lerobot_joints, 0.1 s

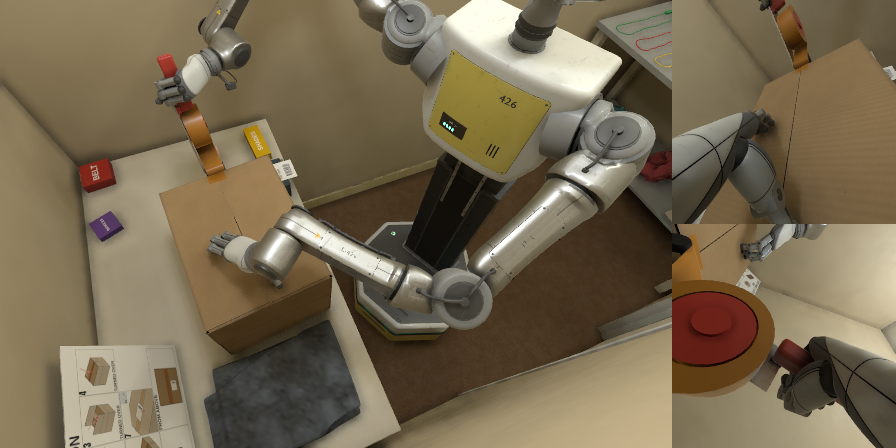R joints 67 115 -110 103 -87 -43 120, 539 -630 1222, 80 -55 -22, 59 75 29, 0, tips 22 63 115, 22 41 72, 6 40 70, -10 39 65. L joints 67 9 -60 77 66 -60 -5, 630 -211 1036, 1 0 -100, -20 98 0, 104, tips 6 40 114, 24 -142 112, 5 -141 113, -11 -143 108. Torso joints 865. Base. Camera 770 173 1886, -37 -32 -87, -69 73 2
{"right_j1.pos": 66.9, "right_j2.pos": 114.7, "right_j3.pos": -109.6, "right_j4.pos": 103.0, "right_j5.pos": -87.1, "right_j6.pos": -42.6, "right_j7.pos": 120.3, "right_grip.pos": 0, "right_thumb_x.pos": 22.3, "right_thumb_y.pos": 63.1, "right_thumb_z.pos": 115.4, "right_index_x.pos": 21.8, "right_index_y.pos": 41.3, "right_index_z.pos": 72.3, "right_middle_x.pos": 5.7, "right_middle_y.pos": 40.4, "right_middle_z.pos": 70.4, "right_ring_x.pos": -10.4, "right_ring_y.pos": 38.6, "right_ring_z.pos": 65.4, "left_j1.pos": 67.1, "left_j2.pos": 8.5, "left_j3.pos": -60.5, "left_j4.pos": 76.8, "left_j5.pos": 65.6, "left_j6.pos": -60.1, "left_j7.pos": -5.2, "left_grip.pos": 100, "left_thumb_x.pos": 5.7, "left_thumb_y.pos": 39.6, "left_thumb_z.pos": 114.3, "left_index_x.pos": 24.5, "left_index_y.pos": -142.4, "left_index_z.pos": 111.7, "left_middle_x.pos": 4.6, "left_middle_y.pos": -140.6, "left_middle_z.pos": 113.3, "left_ring_x.pos": -11.4, "left_ring_y.pos": -143.1, "left_ring_z.pos": 108.1, "t1.pos": 865.4, "forward.pos": 0.0, "left.pos": 0.0, "turn_left.pos": 0.0}

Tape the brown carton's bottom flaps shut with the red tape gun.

{"right_j1.pos": 66.7, "right_j2.pos": 113.7, "right_j3.pos": -110.2, "right_j4.pos": 103.7, "right_j5.pos": -84.7, "right_j6.pos": -43.7, "right_j7.pos": 118.2, "right_grip.pos": 0, "right_thumb_x.pos": 23.7, "right_thumb_y.pos": 68.9, "right_thumb_z.pos": 111.9, "right_index_x.pos": 22.6, "right_index_y.pos": 47.2, "right_index_z.pos": 57.4, "right_middle_x.pos": 5.8, "right_middle_y.pos": 51.7, "right_middle_z.pos": 69.2, "right_ring_x.pos": -11.5, "right_ring_y.pos": 44.5, "right_ring_z.pos": 55.3, "left_j1.pos": 66.9, "left_j2.pos": 8.1, "left_j3.pos": -60.6, "left_j4.pos": 75.9, "left_j5.pos": 65.7, "left_j6.pos": -59.7, "left_j7.pos": -5.5, "left_grip.pos": 100, "left_thumb_x.pos": 5.7, "left_thumb_y.pos": 38.0, "left_thumb_z.pos": 115.4, "left_index_x.pos": 25.4, "left_index_y.pos": -142.1, "left_index_z.pos": 112.0, "left_middle_x.pos": 6.3, "left_middle_y.pos": -140.3, "left_middle_z.pos": 114.1, "left_ring_x.pos": -11.3, "left_ring_y.pos": -142.7, "left_ring_z.pos": 108.6, "t1.pos": 864.4, "forward.pos": 0.0, "left.pos": 0.1, "turn_left.pos": 0.0}
